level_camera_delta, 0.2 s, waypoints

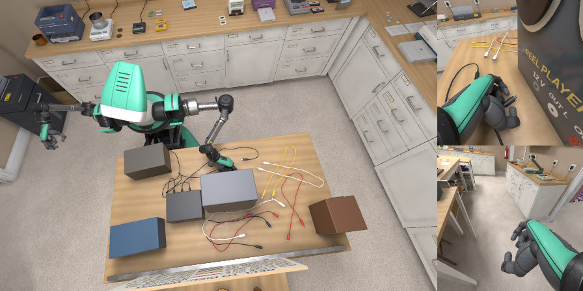R -959 971 484, 42 87 -24, -48 -1 -88, 17, tips 17 25 106, 17 69 107, 6 44 74, -10 40 66, -22 39 60. L -4 1112 329, 4 86 -51, -99 -2 -11, 17, tips 18 -24 107, 17 -68 107, 7 -43 73, -10 -41 63, -21 -39 58. Base. Camera 1110, -5 90 43, 100 5 0

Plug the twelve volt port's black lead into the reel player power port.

R500500500500500500499t501500499m500500500r500500500l500500500 L500500500500500500497t499497499i500499500m500500500r500500501l500500501 B500500500
